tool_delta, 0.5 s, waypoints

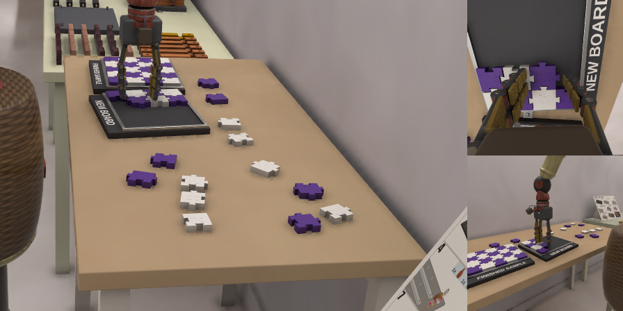R -179 606 1793, 0 100 -1, -94 0 -33, 61. Base. Camera 659, 3 39 92, 100 -9 0

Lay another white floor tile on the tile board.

R677504476500499513500 B500500500
